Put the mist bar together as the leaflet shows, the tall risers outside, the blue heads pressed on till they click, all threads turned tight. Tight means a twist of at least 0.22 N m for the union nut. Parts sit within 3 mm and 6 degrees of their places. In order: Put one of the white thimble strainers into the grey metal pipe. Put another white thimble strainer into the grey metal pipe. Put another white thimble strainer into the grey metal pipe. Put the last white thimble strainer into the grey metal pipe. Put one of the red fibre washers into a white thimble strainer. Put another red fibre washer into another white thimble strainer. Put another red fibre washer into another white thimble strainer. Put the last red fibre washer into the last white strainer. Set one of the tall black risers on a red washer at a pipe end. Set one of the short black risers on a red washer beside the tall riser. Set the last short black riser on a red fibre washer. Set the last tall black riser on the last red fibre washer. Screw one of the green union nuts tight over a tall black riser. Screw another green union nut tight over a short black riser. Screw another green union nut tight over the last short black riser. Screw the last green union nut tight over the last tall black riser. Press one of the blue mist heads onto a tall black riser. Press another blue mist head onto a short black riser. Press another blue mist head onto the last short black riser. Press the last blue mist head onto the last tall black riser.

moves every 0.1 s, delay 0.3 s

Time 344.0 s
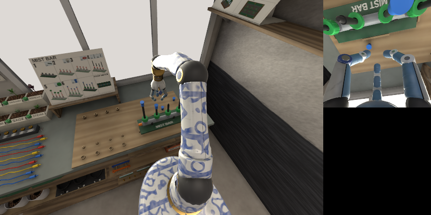C548 R497655412498600497409499541035t500474647i522512646m478513646e525559343

R513524496502506500500
R507512496
hold
hold
hold
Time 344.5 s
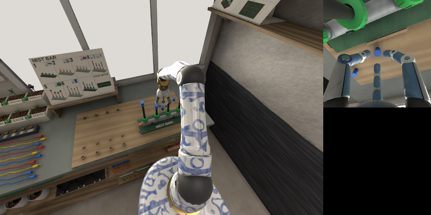C548 R503668412498600499414499551035t500474647i522512646m478513646e527564346

R498506502
R497512503
R497518503
R499519501
R500517500
R500514500t500504499i498499500m502499500
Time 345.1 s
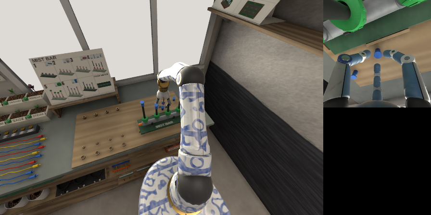C548 R503673413498600499414499551035t500474647i522512646m478513646e526566348

R500509500t500506499i496498500m504498500
R500506500t500505500
Rt500504500i496498500m504498500
Rt500504500i496498500m504497500
Rt500505500i496498500
